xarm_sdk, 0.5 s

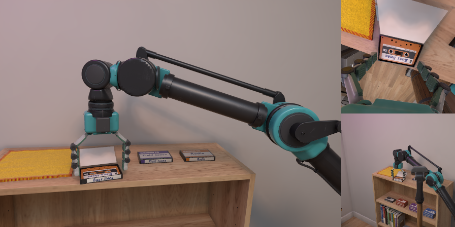R 422 752 23, -5 0 -100, 17 -98 0, 110. Camera -184 709 302, 96 -22 -19, -22 -98 5
arm.set_servo_cartesian([422.4, 752.4, 23.2, -179.7, 2.8, 10.0])
arm.set_gripper_position(807)

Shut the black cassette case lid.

arm.set_servo_cartesian([446.3, 754.5, 73.4, -172.2, -1.7, 10.4])
arm.set_gripper_position(514)
